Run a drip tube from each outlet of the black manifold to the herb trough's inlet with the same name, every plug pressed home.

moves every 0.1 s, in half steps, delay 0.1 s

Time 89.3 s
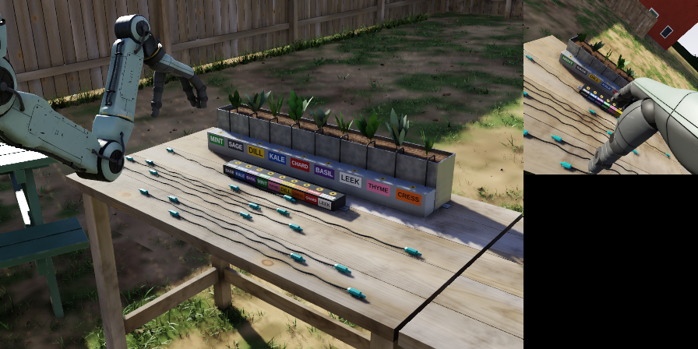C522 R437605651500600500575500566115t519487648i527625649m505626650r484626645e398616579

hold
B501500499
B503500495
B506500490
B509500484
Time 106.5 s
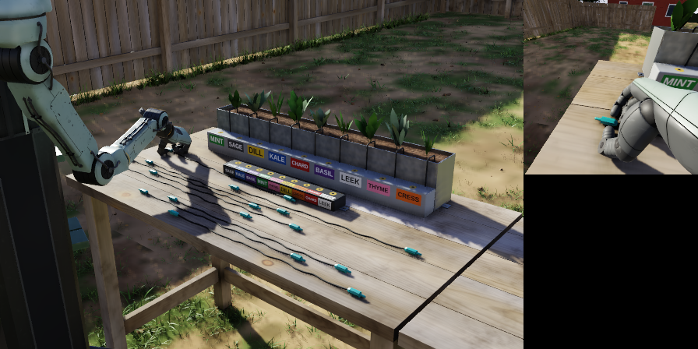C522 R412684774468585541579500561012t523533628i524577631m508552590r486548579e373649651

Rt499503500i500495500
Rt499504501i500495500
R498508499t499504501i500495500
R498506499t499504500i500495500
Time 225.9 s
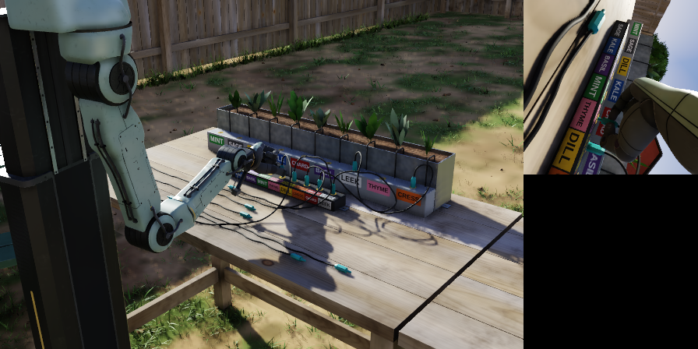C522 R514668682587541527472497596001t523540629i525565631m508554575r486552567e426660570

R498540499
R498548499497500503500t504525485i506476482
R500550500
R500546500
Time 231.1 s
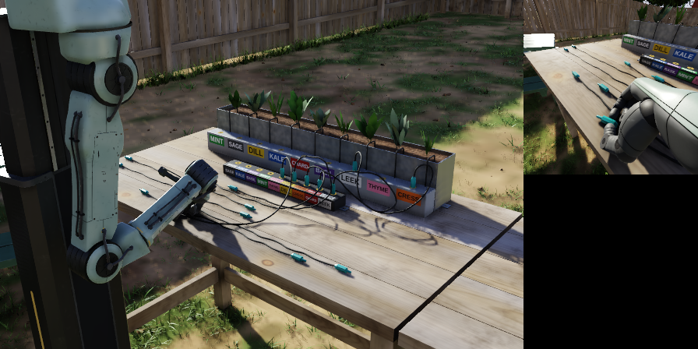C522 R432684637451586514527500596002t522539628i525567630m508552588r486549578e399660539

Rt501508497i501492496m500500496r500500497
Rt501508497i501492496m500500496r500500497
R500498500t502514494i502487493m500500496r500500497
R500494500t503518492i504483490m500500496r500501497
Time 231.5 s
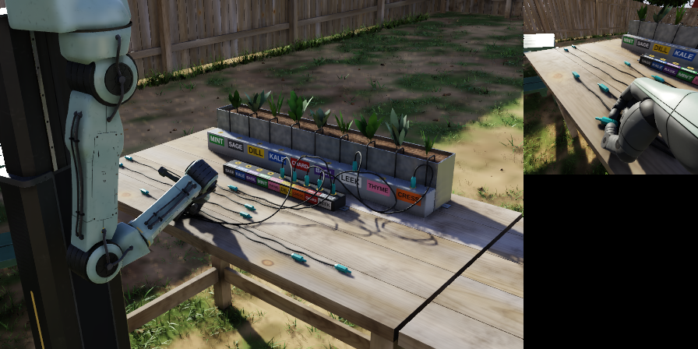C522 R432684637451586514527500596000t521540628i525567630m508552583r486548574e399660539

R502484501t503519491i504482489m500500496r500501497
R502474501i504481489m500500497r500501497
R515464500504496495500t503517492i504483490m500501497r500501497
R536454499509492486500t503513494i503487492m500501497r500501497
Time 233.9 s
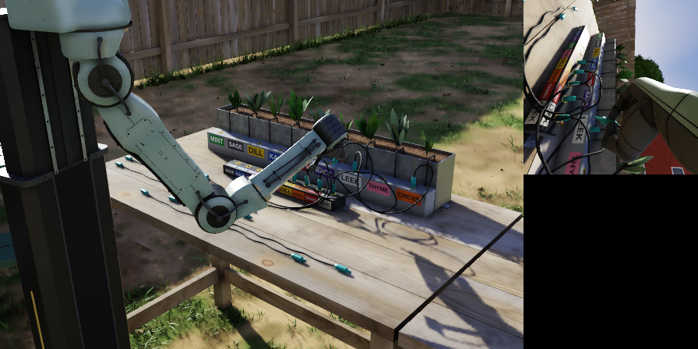C522 R556643645558567547453480586000t521541628i525566631m508554575r486552567e465646570

R608484510500500466500
R599490511499500470500
R579502515498500479500
R557514518499502489500
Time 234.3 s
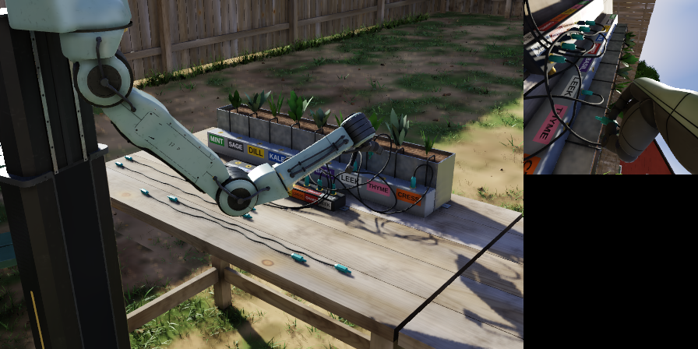C522 R580639647571552548448492585000t521541628i525566631m508554575r486552567e478637572

R535520515499502496500
R519518512
R508512509
Rt503517491i503483489r500500499
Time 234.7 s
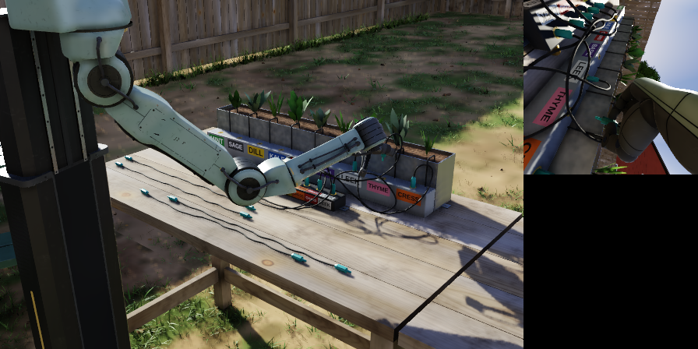C522 R587643650573549547448494585000t521541628i525566631m508554575r486552567e483631574

Rt503513494i503487492m500500498
R498500499t502510496i501490494m500500499
Ri501490494
Rm500500501
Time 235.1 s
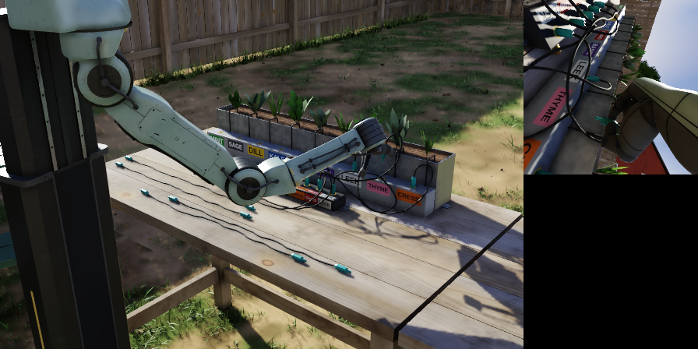C522 R587643650573549547449494586000t522541628i525566631m508554574r486552566e483631574

R500502500501500498500
R498516499502500494500
R497532497501500492500
R499542497501500492500
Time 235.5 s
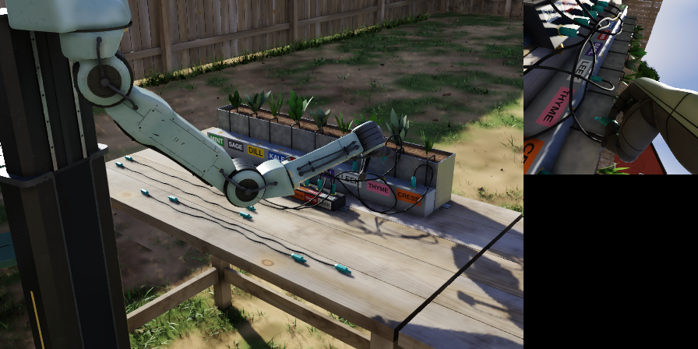C522 R587645650574547548448495586001t522541628i525566631m508555575r486552566e483632574

R500542500501500492500
R500536500502500494500
R497524501
R498512499
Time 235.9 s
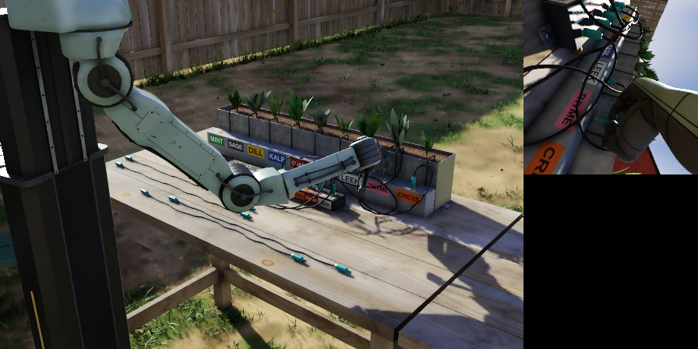C522 R587653650576543548448497586001t522541628i525566631m508555575r486552566e480635573

hold
hold
hold
R500504500504500499500
R502508501508500501500
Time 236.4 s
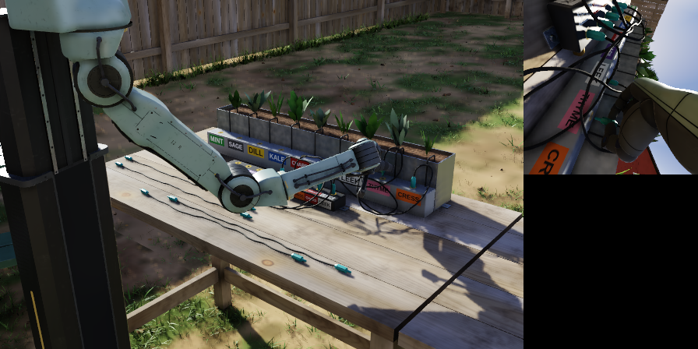C522 R587654650577543548448496585001t522541628i525566631m508555575r486552566e479635573

R500512500
R500510500
R500510500
R500510500
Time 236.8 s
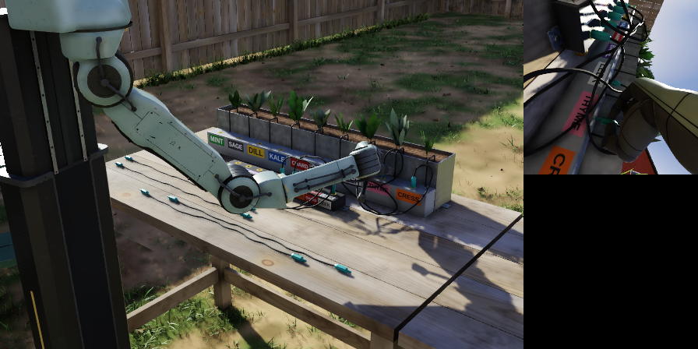C522 R587657650576541550448493585001t522541628i525566631m508555575r486552566e479635573

Rt502511495i502489494r500500501
Rt502512495i502488493
Rt502515493i502486491
Rt503517492i502484490
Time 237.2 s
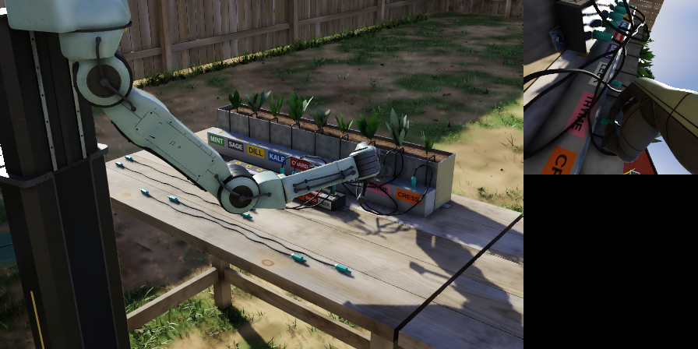C522 R587657650576541550448493585000t521541628i525566631m508555575r486552567e479635573

Rt504521489i503480487
Rt505525485i504475482
R501506498t505526484i504474481
R500514500503500499500t505527484
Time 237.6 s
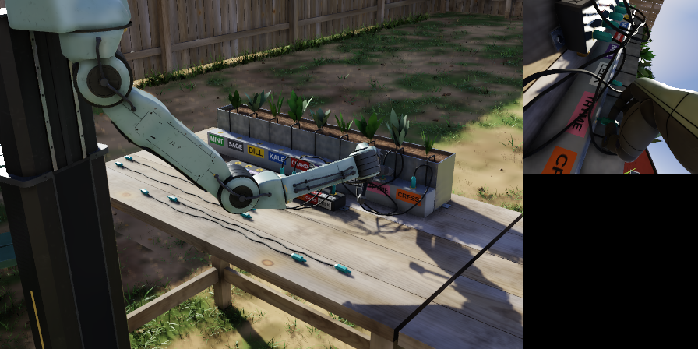C522 R587657650576541550448493585000t521541628i525566631m508555575r486552567e479635573

R498526499504500499500i506474481
R499536497
R501542498500500500500
R500548500
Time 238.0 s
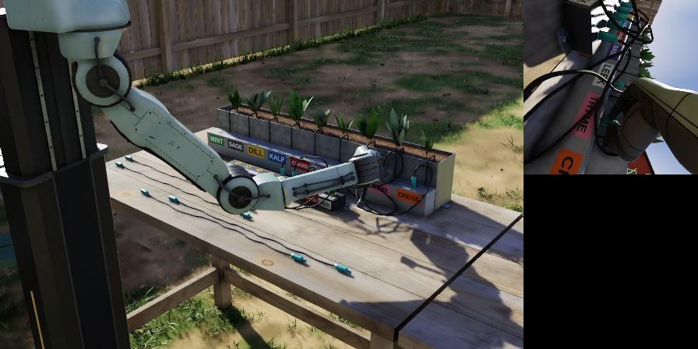C522 R587659650577539551448492585000t519542628i524567632m508555575r486552567e479636572

R500554500
hold
hold
R500520500
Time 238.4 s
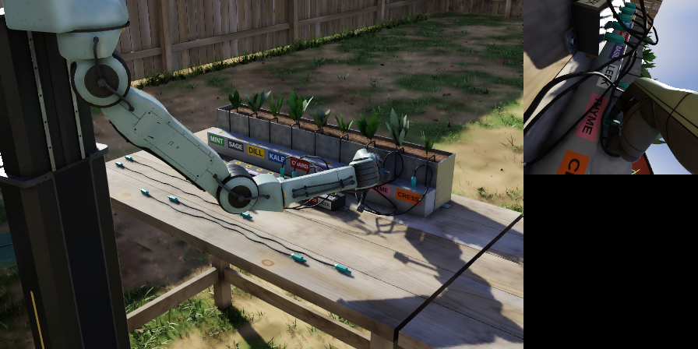C522 R587662650577538551448492585000t516543628i524567632m508555575r486552567e479635572

R500502500t508517491i504483487m500499504r500498503
R498498499t506500499i500502496m500499507r500497508
Rt505489501i498517499m500499511r500499508
R495500496t505485502i498519499m499500507r500498508
